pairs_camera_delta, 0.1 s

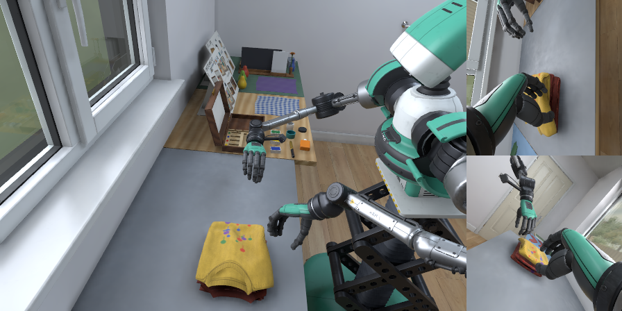R 80 77 1047, -11 98 -18, 2 -18 -98, 28, tips 15 26 124, 21 68 125, 4 69 125, -13 69 121, -28 71 109. L 149 231 874, -32 91 27, 58 41 -70, 45, tips 15 -17 124, 21 -77 125, 4 -77 125, -13 -78 121, -28 -79 109. Base. Camera 783, 4 -83 -56

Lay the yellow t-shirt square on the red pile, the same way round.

R: position x=+0 y=+0 z=+0 grip=-1 thumb thumb_x=+0 thumb_y=-1 thumb_z=+0 index index_x=+0 index_y=+0 index_z=+0 middle middle_x=+0 middle_y=+0 middle_z=+0 ring ring_x=+0 ring_y=+0 ring_z=+0 little little_x=+0 little_y=+0 little_z=+0 | L: position x=-3 y=+11 z=-13 rotation rx=+7.0 ry=-7.2 rz=+0.5 grip=+1 thumb thumb_x=+0 thumb_y=+0 thumb_z=+0 index index_x=+0 index_y=+0 index_z=+0 middle middle_x=+0 middle_y=+0 middle_z=+0 little little_x=+0 little_y=+0 little_z=+0 | base forward=+0 left=+0 turn_left=+0.0
